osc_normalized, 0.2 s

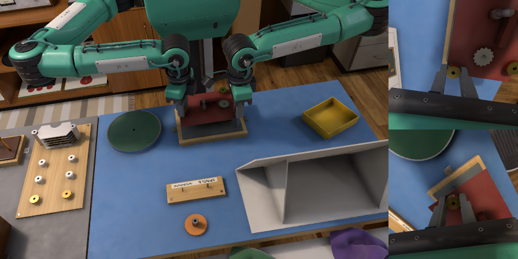R 466 -81 99, 0 -1 -100, -91 41 0, 24. L 502 83 100, 0 2 -100, -100 -2 0, 24. Base. Camera 1145 -76 784, -65 2 -76, 11 99 -7

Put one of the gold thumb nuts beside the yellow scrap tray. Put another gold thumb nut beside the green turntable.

[0.001, 0.002, 0.000, 0.009, 0.014, 0.710, 1.00, -0.001, -0.002, 0.000, -0.007, -0.009, 0.711, 1.00, 0.000, 0.000, 0.000]
